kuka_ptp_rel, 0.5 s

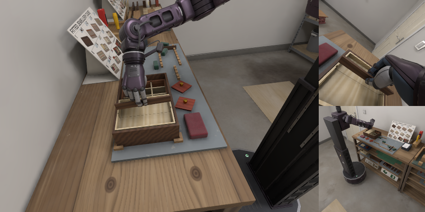R joints 58 23 -63 63 -89 64 122, 551 -32 988, -2 4 -100, 11 99 3, 2, tips 13 30 104, 20 44 106, 5 46 105, -8 34 51, -18 34 47. Torso joints 828. Base. Camera 515 357 1319, -3 -74 -68, -99 10 -7

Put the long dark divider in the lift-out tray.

PTP_REL {A1 -3.07, A2 2.43, A3 -0.45, A4 5.68, A5 -3.70, A6 -5.91, A7 -1.39}
GRIP(0.0)
